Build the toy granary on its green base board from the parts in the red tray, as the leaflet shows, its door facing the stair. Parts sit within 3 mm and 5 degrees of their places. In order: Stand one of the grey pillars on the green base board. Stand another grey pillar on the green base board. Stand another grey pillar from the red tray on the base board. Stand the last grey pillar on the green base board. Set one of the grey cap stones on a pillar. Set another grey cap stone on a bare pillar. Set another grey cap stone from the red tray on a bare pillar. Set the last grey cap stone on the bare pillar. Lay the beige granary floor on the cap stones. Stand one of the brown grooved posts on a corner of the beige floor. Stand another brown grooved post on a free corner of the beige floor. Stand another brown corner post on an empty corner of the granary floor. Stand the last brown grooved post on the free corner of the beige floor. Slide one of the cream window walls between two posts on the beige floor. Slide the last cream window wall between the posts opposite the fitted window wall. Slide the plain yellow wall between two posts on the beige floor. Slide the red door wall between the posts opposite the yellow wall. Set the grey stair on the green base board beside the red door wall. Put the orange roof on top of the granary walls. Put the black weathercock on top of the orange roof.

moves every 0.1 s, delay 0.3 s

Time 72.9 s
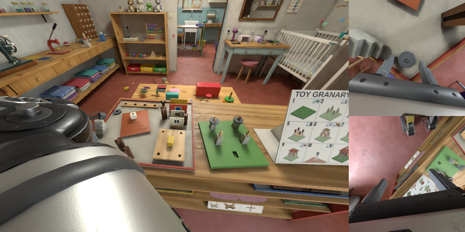C543 R587526244500600500427500569110e595484173 L407616320500600500542500409064e384517267 E543543

L500500500500500500460
L500500500499500500460
L500500500499500500460
hold
hold
L500500500500500501460
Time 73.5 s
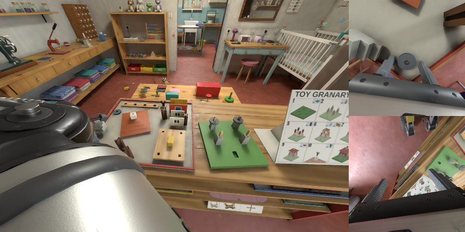C543 R587526244500600500427500569110e595484173 L407618320500600500542500409064e384518268 E543543

L500500500500500501490
L500500500500500500490
L500500500500500499490
hold
hold
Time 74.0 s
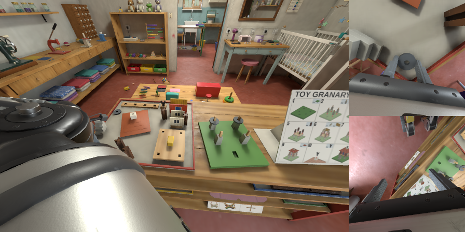C543 R587526244500600500427500569110e595484173 L407618320499600499542500409044e384517269 E543543

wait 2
L500493500
L501485500
L505476500
L512469500e502490488
L523464501e502490491
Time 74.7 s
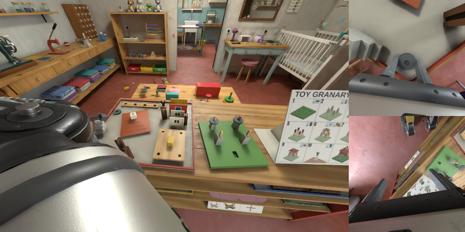C543 R587526244500600500427500569110e595484173 L407617320500600499542499409044e384517268 E543543

L535464501e502492500
L545470501500500500500e501495511
L551477502e501500523
L553484503500500500500e500506533
L554488504
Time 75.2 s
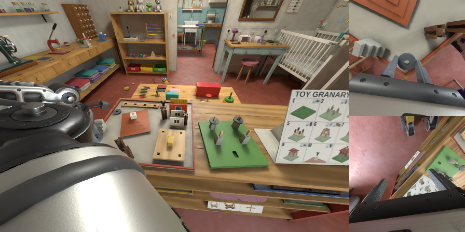C543 R587526244500600500427500569110e595484173 L414602320500600500542500409044e386512264 E543543

L555492506
L555495508
L556497505
L556498501
L556499497
